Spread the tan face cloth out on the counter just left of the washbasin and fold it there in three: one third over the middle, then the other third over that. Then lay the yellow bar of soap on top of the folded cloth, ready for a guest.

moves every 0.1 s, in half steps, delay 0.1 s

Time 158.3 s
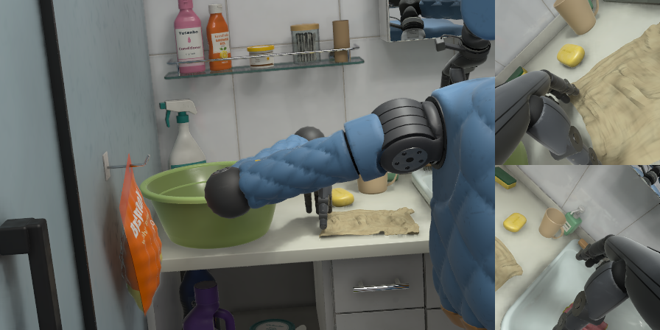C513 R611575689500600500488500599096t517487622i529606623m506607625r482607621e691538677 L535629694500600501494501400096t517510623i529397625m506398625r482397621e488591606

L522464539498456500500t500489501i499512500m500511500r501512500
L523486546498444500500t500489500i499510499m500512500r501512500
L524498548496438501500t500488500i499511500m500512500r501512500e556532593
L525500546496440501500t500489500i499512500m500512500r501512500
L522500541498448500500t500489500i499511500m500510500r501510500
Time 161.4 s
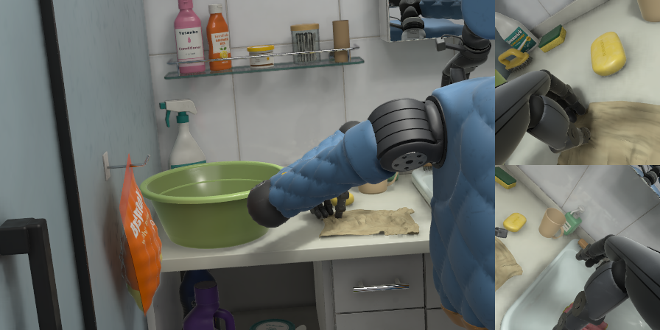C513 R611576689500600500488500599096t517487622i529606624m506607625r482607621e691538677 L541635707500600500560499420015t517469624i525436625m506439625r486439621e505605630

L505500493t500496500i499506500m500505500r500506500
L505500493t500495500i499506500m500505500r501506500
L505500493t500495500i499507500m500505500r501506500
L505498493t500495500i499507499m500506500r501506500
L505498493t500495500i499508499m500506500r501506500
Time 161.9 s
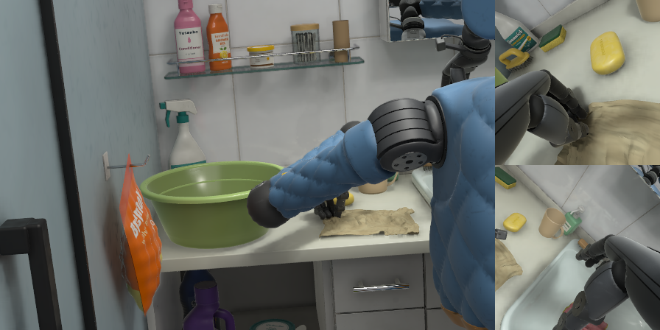C513 R611576689500600500488500599096t517487622i529606624m506607625r482607621e691538677 L542635706500600500560500420000t517462624i524444625m506447625r487448621e505605629

Lt500495500i499507499m500506500
Lt500495500i499506499
Lt500493499
Lt501493498i500505499m500503499
Lt502486495i499509497m500505497
Lt503480492i499512495m500506496
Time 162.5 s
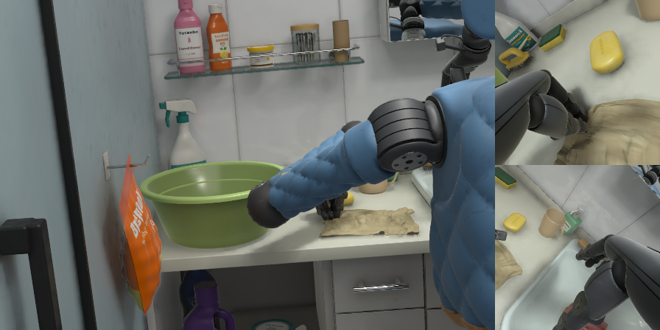C513 R611576689500600500488500599096t517487622i529606624m506607625r482607621e691538677 L542635706500600499560499420000t516458624i524449625m506452625r487452621e505605629

Lt503479492i499513495m500507496
hold
L502490498
L504482497
L505472495
L507468493
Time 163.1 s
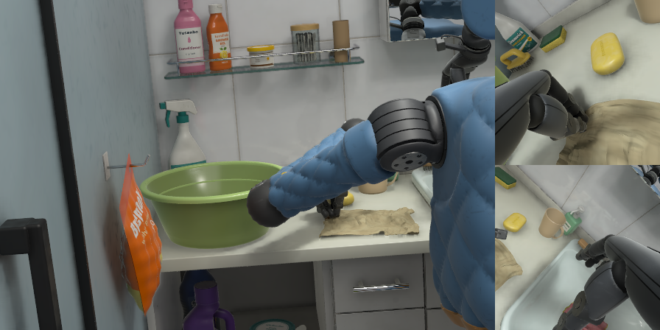C513 R611576689500600500488500599096t517487622i529606624m506607625r482607621e691538677 L542632706500600499560499420000t516458624i524450625m506452625r487452621e505604630

L505478493
hold
L502496498
hold
Lt501500500i500501500m500499500r500498500
Lt501501500i500498500m500496500r500496500
Lt500500499i500498500
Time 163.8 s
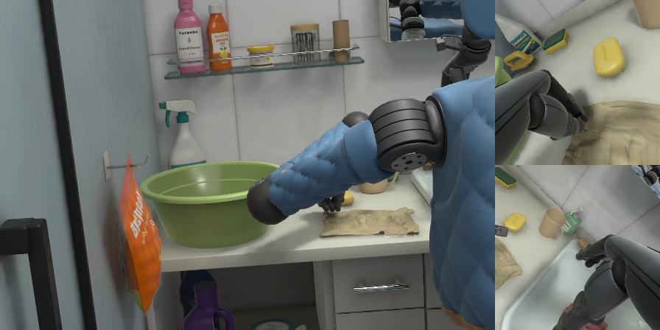C513 R611576689500600500488500599096t517487622i529606624m506607625r482607621e691538677 L543629705500600499560499420000t516459624i524450625m506451625r487451621e505603631

Lt500499499i500498500
hold
Lt501497499i500498500m500501500
Li500498500
Li500498500m500501499
hold
Li500498500
Lt501496499i500498500m500501500
Li500498500
hold
hold
Lt501497499
Li500497500
hold
Lt501496499i500498500
Li500498500
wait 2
Li500497500
Li500497500
Li500497500
L502496500t501498499i500495501m500499500r500499500
L500494500t500507500i501488502m500492500r499491500e499492504
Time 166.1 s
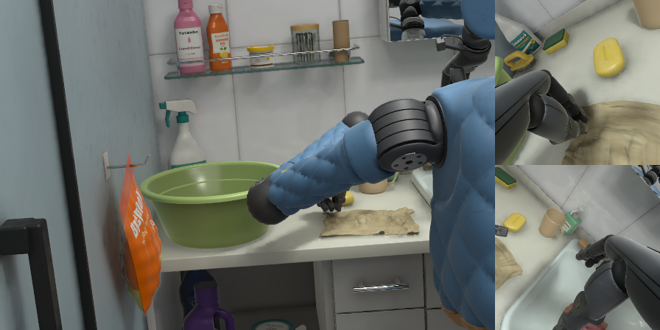C513 R611576689500600500488500599096t517487622i529606624m506607625r482607621e691538677 L543629705500600499560499420000t515461624i524450625m506449625r487448621e505603631

L498494500t500519500i502476501m500481500r499484500
L498494502t501523500i502474500m500479500r498482500
L500494502i502482499m500486500
L500492502498500498500i501491499m500491500r499490500
L498492502i500497499m500495500r499493500
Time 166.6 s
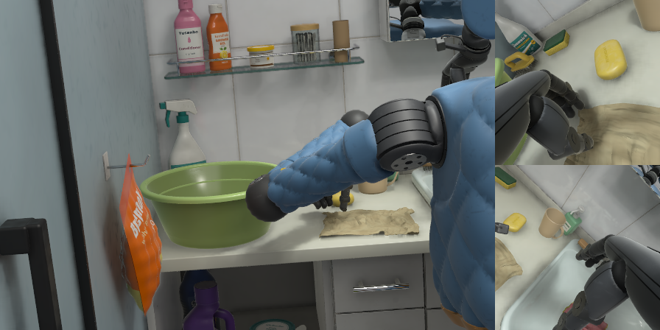C513 R611576689500600500488500599096t517487622i529606624m506607625r482607621e691538677 L542629706501600498560498420043t516484624i526423626m506426625r485427621e505602631

L498492502
L498492500t501500500i500500499
Lt501499500i500501500
L500494500
Lt500499500
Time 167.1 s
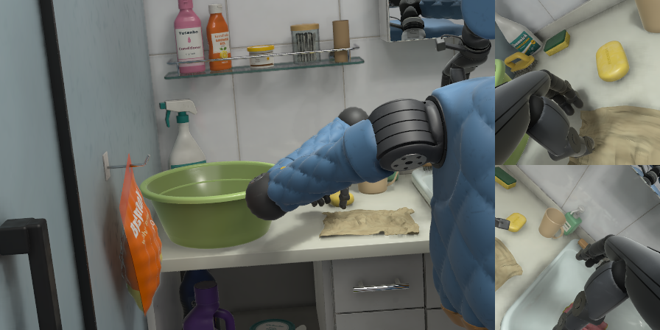C513 R611576689500600500488500599096t517487622i529606624m506607625r482607621e691538677 L541627707501600498560498420044t517484623i526423625m506423625r485423621e504601632

hold
hold
L498516490502500502500t500499500i500501500m500501500r500503500
L495534485t500495500i500504500m500502500
L495536487502500502500t500498500i500502500
L501526494t500496500i500503500m500502500
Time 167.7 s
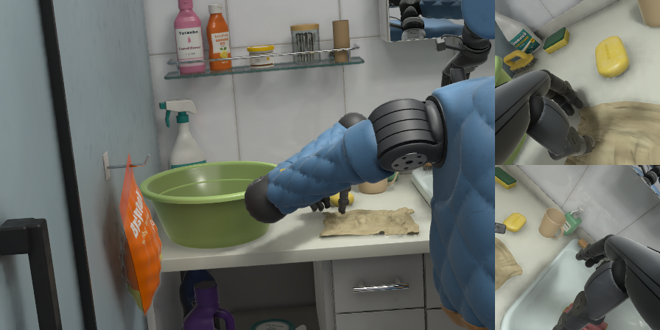C513 R611576689500600500488500599096t517487622i529606624m506607625r482607621e691538677 L541632705501600499560499420040t517481623i526425625m506424625r485425621e503604628

L502514498t500501500i500499500m500501500
Lt500501500i500499500
Lt500501500
hold
Lt500498500i500503500m500503500r500504500
L503500495t500495500i500505500m500505500r501506500
L505500495m500505500r501506500
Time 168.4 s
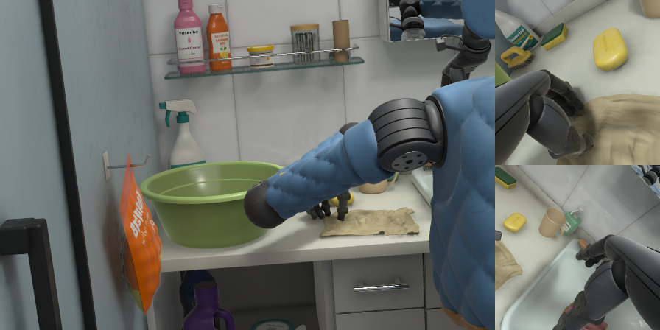C513 R611576689500600500488500599096t517487622i529606624m506607625r482607621e691538677 L540635705500600500560500420036t517480624i526427625m506427625r485428621e503604628

L505500493t500496500i499506500m500505500r501506500
L507502493t500496500i499506500m500505500r501506500
L507502493t500496500i499506500m500505500r501506499
L507502493t500496500i499507500m500505500r501506499
L507502493t500496500i499507499m500505500r501506500
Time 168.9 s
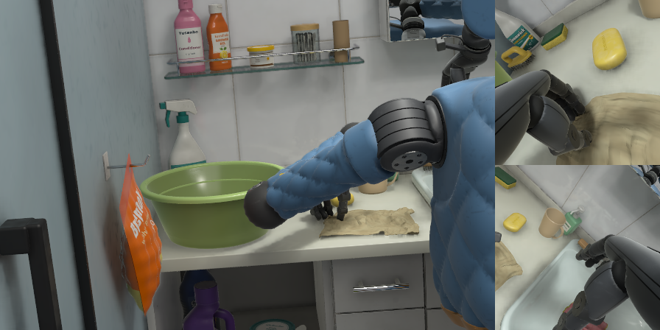C513 R611576689500600500488500599096t517487622i529606624m506607625r482607621e691538677 L541635704500600501560500420023t517474624i525433625m506435625r486438621e503605627

L506502491t500496500i499508499m500505500
Lt500495500i499507499m500506500r500505500
L505502493t500495500i499506500m500506500r500506500
L505500493t500495500i499505500m500506500r500505500
L505500493t500495500i499506500m500506500r500505500
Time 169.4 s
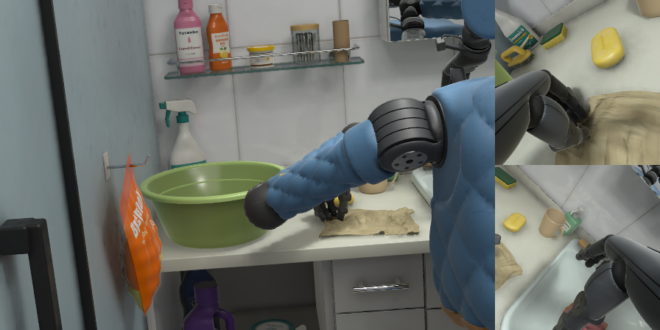C513 R611575689500600500488500599096t517487622i529606624m506607625r482607621e691538677 L542635703500600500560500420008t517468624i524442625m506444625r487446621e503605627

L505500493t500495500i499507500m500506500r501506500
L504500491t500494500i499507499m500506500
L505500493t500494499i499507498
Lt500494499m500503499
Lt500494500
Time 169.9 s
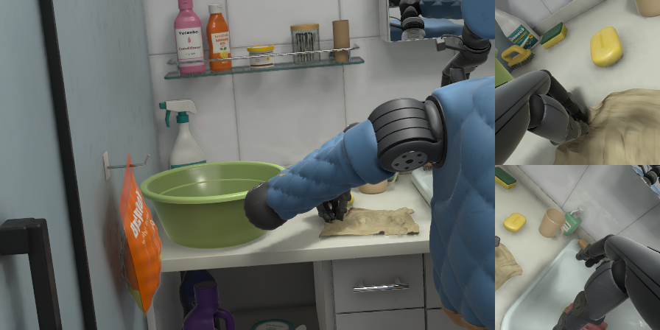C513 R611576689500600500488500599096t517487622i529606624m506607625r482607621e691538677 L543635702500600500560500420000t516462624i524449625m506451626r487453621e503605627

Lt501491497i500505498m500504497
Lt502484494i499509497m500506497
Lt503479491i499511495m500508496
hold
L502496498
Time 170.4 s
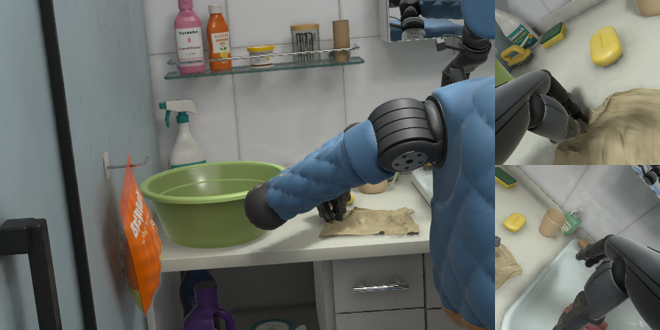C513 R611576689500600500488500599096t517487622i529606624m506607625r482607621e691538677 L543635702500600500560500420000t516459623i524451624m506451625r487453621e503605627

L502490498
L504480497t503481493
L505470493
L506470491
L505480495
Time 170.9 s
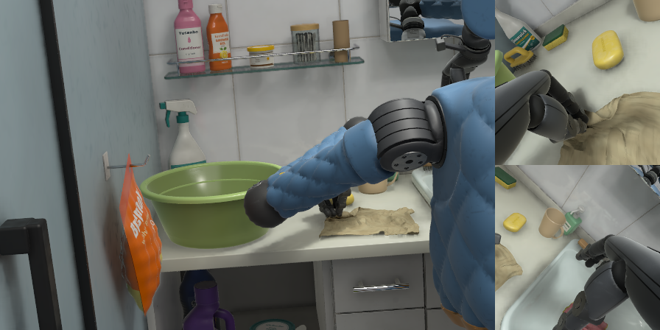C513 R611575689500600500488500599096t517487622i529606623m506607625r482607621e691538677 L543630701500600500560500420000t515458623i524451624m506451625r487453621e503604628

hold
hold
hold
L502496498500502500500
L502494500500504500500t503490496i500504499m500500498r499494501
L504492499500506500500t502509499i501487501m500488500r499484501
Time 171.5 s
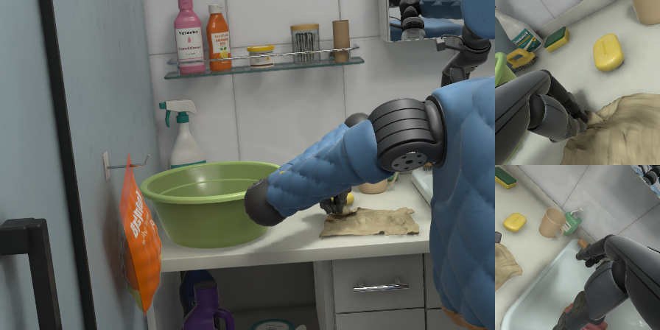C513 R611576689500600500488500599096t517487622i529606624m506607625r482607621e691538677 L544629701500600500559500419000t515458623i524451624m506451625r487453621e503603629

L504490499498506498500t501521501i502476501m500478501r498475501
L504490499498506498500t501525501m500476500r498482500
L504492501500506500500t500517500i501485499m500485499r499492498
L504492501500506500500m500493499r499493499
L504492499498506498500
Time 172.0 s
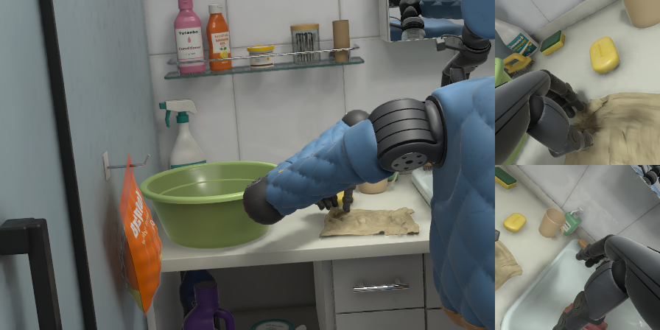C513 R611576689500600500488500599096t517487622i529606624m506607625r482607621e691538677 L544628701501600499555498416039t517482624i526426625m506425625r485429621e503602629

L502492500498506498500
L502492500i500499500r500499500
L504494499500502500500
hold
hold
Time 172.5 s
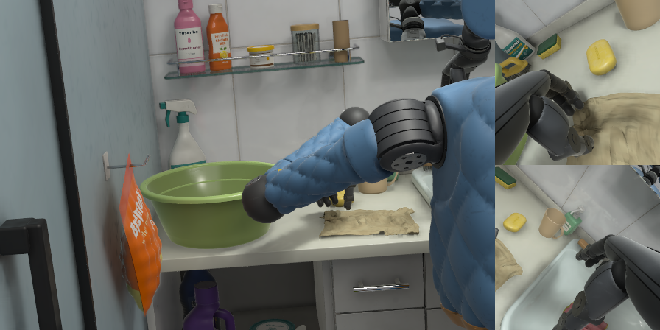C513 R611576689500600500488500599096t517487622i529606624m506607625r482607621e691538677 L545627702502600497551497414042t517483623i526424625m506424625r485424621e503602629

hold
L490506502502494502500i500499500m500499500r500499500
L481516506505490503500
L477526508505488503500e497502493
L479530508502490502500
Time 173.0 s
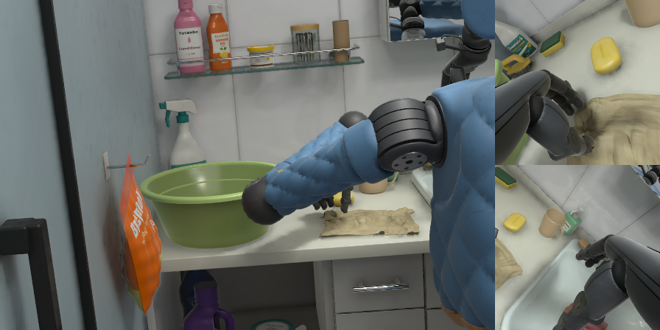C513 R611575689500600500488500599096t517487622i529606624m506607625r482607621e691538677 L541631703500600500556499417043t517483623i526423625m506423625r485423621e502602628

L488526502502494502500
L498518498
L502508498
hold
hold
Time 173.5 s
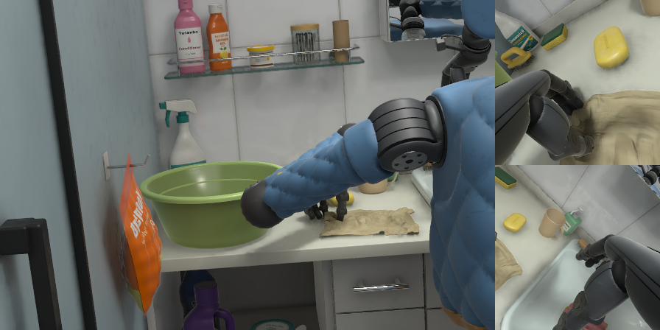C513 R611575689500600500488500599096t517487622i529606623m506607625r482607621e691537677 L539635704500600501559501419043t517483623i526423625m506423625r485423621e502604626

L504500497t500495500i500505500m500505500r500506500
L505500495
Lm500505500r501506500
L505500493t500496500i500505500m500505500r501506500
L505500493m500505500r501506500
L505500493t500497500i500505500m500505500r501506500
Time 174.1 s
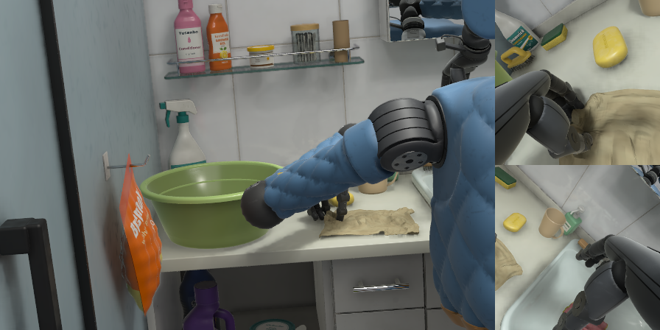C513 R611576689500600500488500599096t517487622i529606624m506607625r482607621e691538677 L540635703500600501559501419031t517478623i526430625m506431625r486433621e502604626

L505500493t500496500i500505500m500505500r501506500
L505500493i500505500m500505500r501506500
L505500493t500496500i500505500m500506500r501506500
L505500493t500496500i499505500m500506500r501506499
L505500493t500496500i499506500m500506500r501506499
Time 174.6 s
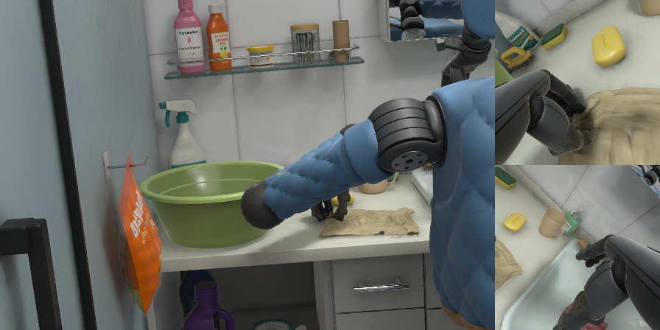C513 R611576689500600500488500599096t517487622i529606624m506607625r482607621e691538677 L541635702500600501559501419017t517473623i525437625m506441625r487443621e502604626

L505500493t500496501i499506500m500506500r501506500
L505500493498500500500t500495500i499507499m500506499
L505500493t500494500i499507500m500506500r500505500
L505498493t500494500i499506500m500505500r500505500
L505498493t500494500i499506500m500505500
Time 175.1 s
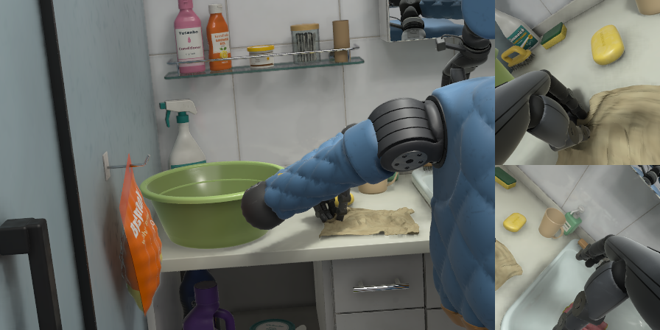C513 R611576689500600500488500599096t517487622i529606624m506607625r482607621e691538677 L542635701500600500559500419003t517467624i524445626m506449625r487450621e502604626

Lt500494500i499507499m500504500
Lt500493499i499506498
Lt500492499m500502499
Lt501493498m500503498
Lt501486495i499509497m500505497
Lt502479492i499513495m500508496
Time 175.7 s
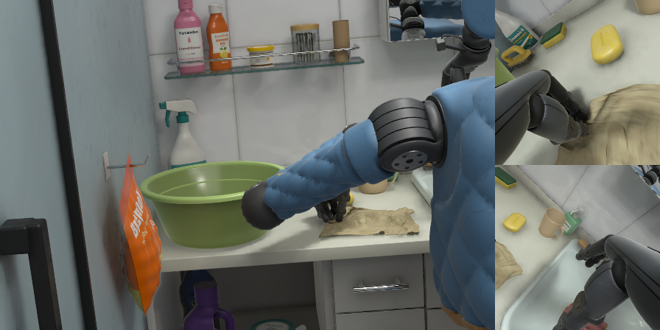C513 R611576689500600500488500599096t517487622i529606624m506607625r482607621e691538677 L542635701500600500559500419000t516464624i524448625m506451626r487452621e502604626

L502498498t503478492i499514495
L502490498t503478492
L502482498
L505470495
L506466491
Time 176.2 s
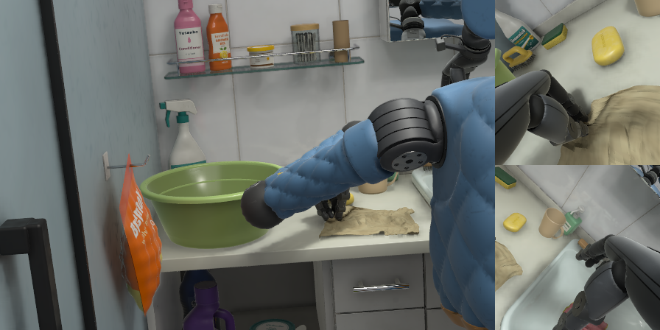C513 R611576689500600500488500599096t517487622i529606624m506607625r482607621e691538677 L542632700500600500559500419000t516464624i524450625m506451625r487452621e502603626

L505474493
L504488497
hold
hold
hold
L516496489506498511500
